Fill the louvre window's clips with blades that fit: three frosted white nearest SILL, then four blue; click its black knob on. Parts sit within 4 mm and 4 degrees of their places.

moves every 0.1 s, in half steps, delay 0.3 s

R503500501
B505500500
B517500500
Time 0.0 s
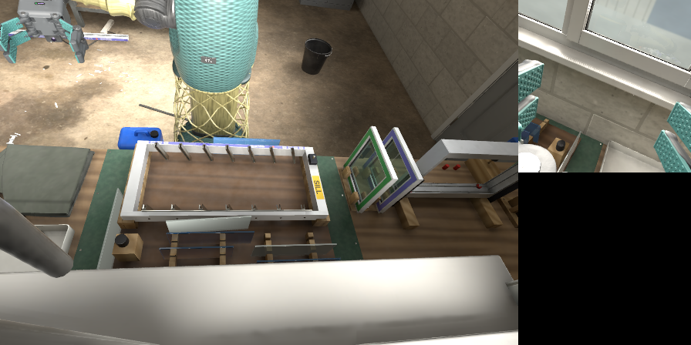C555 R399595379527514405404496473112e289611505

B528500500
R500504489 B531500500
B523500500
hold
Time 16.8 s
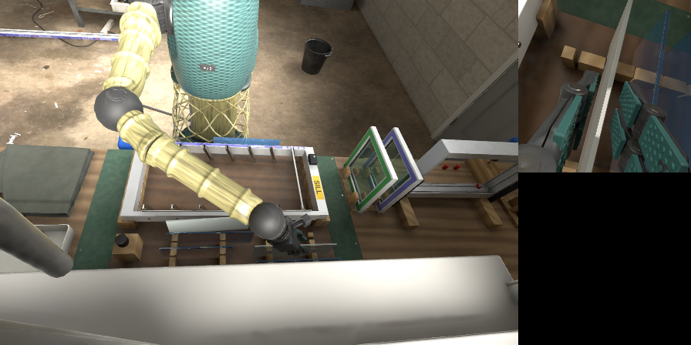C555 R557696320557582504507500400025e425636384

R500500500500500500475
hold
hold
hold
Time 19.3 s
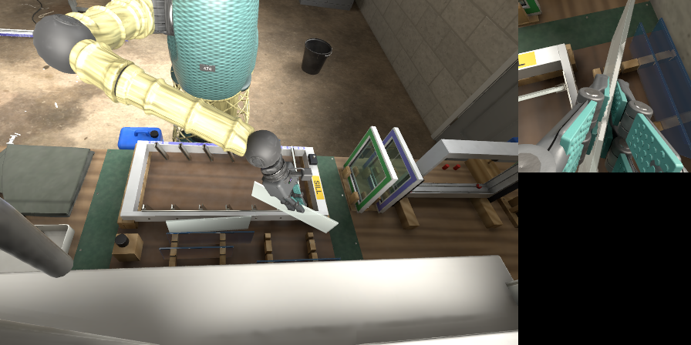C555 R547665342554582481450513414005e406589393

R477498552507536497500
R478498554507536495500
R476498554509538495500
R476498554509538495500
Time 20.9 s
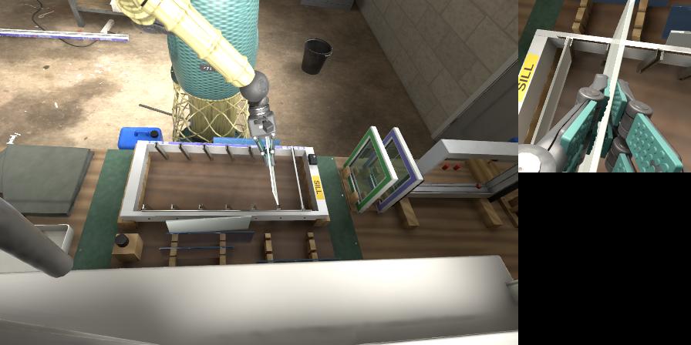C555 R531671381532580450406533493005e419550416

hold
R503502501500502500500
R506508500
R509514501
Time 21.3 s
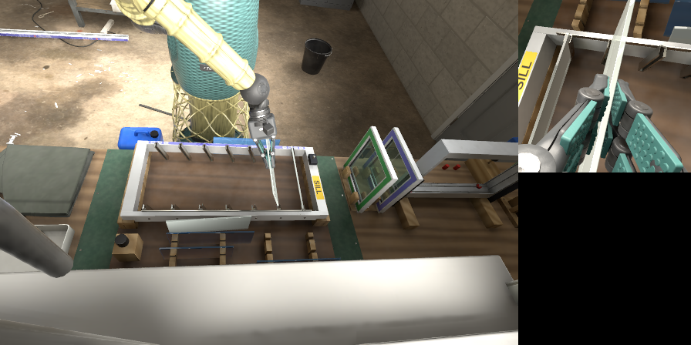C555 R532672381532580450406534493005e419550415

R506514500
R506514498
R507516495
R507516495
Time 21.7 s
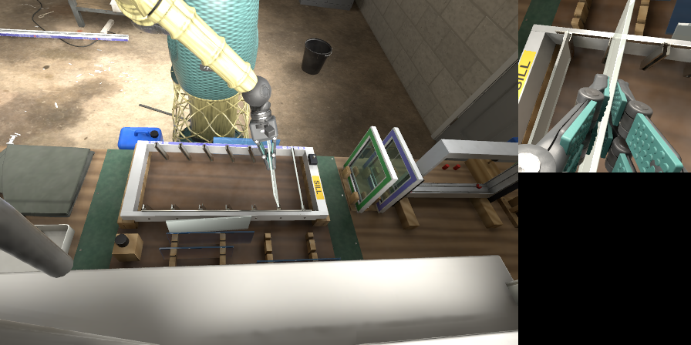C555 R533675381532580450406533494005e422552414

R508518499499500498500
R510528505495502498500
R516542509493504498500
R521552509493504498500
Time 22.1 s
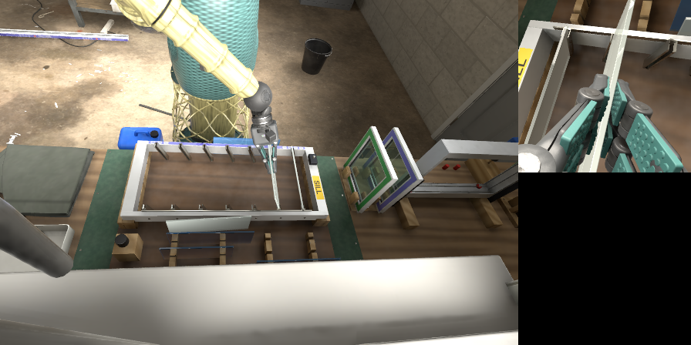C555 R535679381532580450406534494005e424555412

R521552509496502500500
R517548506497502499500
R515540505
R510528503
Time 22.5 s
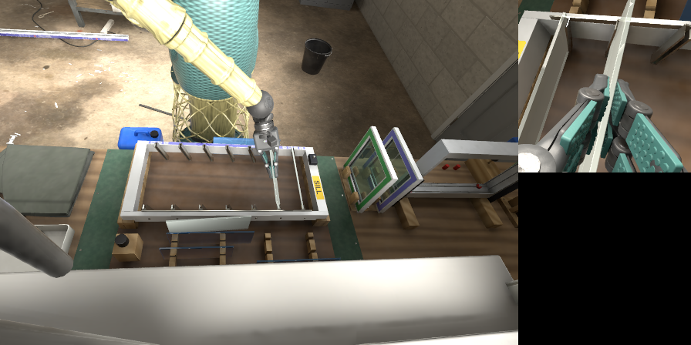C555 R538689382531578445406534494005e432564406

R507516502
hold
hold
hold
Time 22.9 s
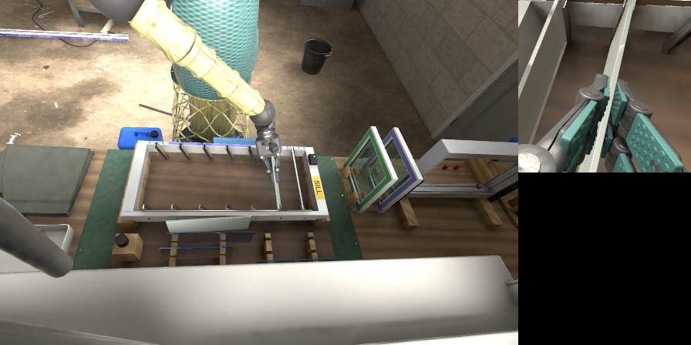C555 R541696382531577444406534494005e436570403

R502502499502500499516
hold
hold
hold
R496492501
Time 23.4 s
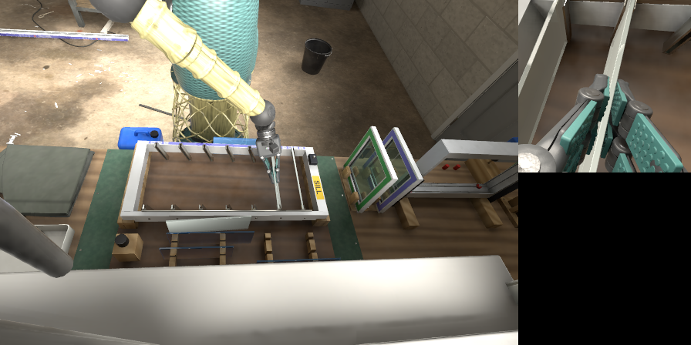C555 R541696383531577444406534494012e436570403

R492480501e494478511
R484460498
R474438495498498501500
R466436490497490503500
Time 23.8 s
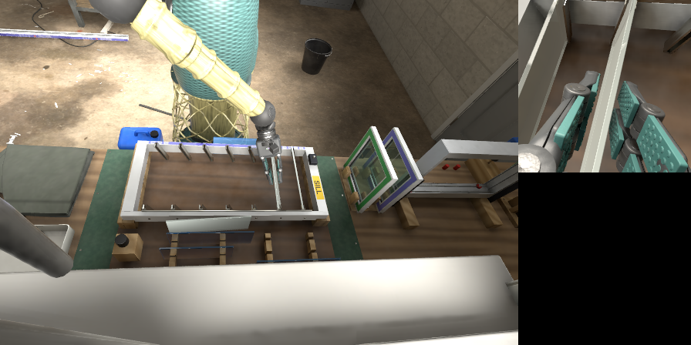C555 R541695383532577445406534494022e435568404

R462452480497480503500
R463472471495472504492
R461486466496468506500
R463490465494464507500e447482514
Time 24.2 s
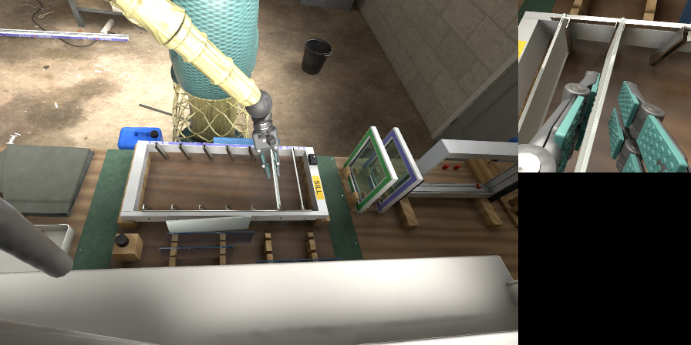C555 R535683381533577445406533489022e424558409

R463490465494464507500e454480515
R461494466494464507500e462480517
R460494464493464505500e471478520
R463494465494464507500e483474524
